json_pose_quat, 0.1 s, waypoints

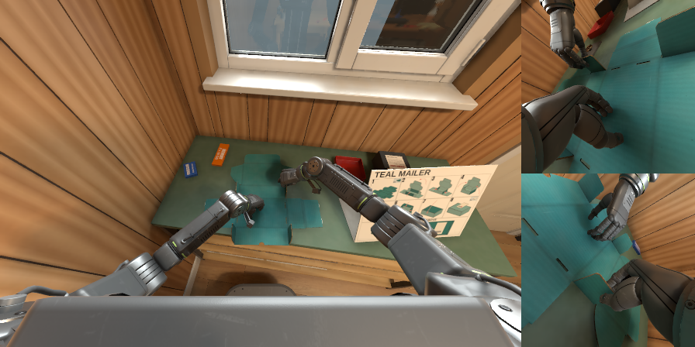R 550 -112 49, 28 0 -96, -2 100 -1, 0, tips 12 34 104, 17 45 106, 3 45 105, -10 38 103, -23 40 92. L 437 20 16, -4 3 -100, -72 69 5, 38, tips 13 -13 105, 18 -62 105, 4 -65 105, -10 -66 102, -23 -67 92. Base. Head 0 54. Camera 122 0 721, 59 0 -81, 0 -100 0
{"right": {"position": [0.550, -0.112, 0.049], "rotation": [0.143, -0.012, 0.990, -0.004], "gripper": 0.000, "thumb": [0.012, 0.034, 0.104], "index": [0.017, 0.045, 0.106], "middle": [0.003, 0.045, 0.105], "ring": [-0.010, 0.038, 0.103], "little": [-0.023, 0.040, 0.092]}, "left": {"position": [0.437, 0.020, 0.016], "rotation": [0.013, 0.392, -0.920, -0.024], "gripper": 0.038, "thumb": [0.013, -0.013, 0.105], "index": [0.018, -0.062, 0.105], "middle": [0.004, -0.065, 0.105], "ring": [-0.010, -0.066, 0.102], "little": [-0.023, -0.067, 0.092]}, "base": [0.000, 0.000, 0.000], "head": [-0.002, 0.941]}

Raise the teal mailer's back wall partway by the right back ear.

{"right": {"position": [0.544, -0.113, 0.056], "rotation": [0.140, -0.016, 0.990, -0.003], "thumb": [0.014, 0.050, 0.098], "index": [0.016, 0.034, 0.101], "middle": [0.004, 0.037, 0.101], "ring": [-0.010, 0.039, 0.103]}, "left": {"position": [0.435, 0.023, 0.005], "rotation": [0.018, 0.393, -0.918, -0.038], "gripper": 0.044, "index": [0.018, -0.072, 0.107], "middle": [0.003, -0.071, 0.107]}, "head": [0.000, 0.941]}
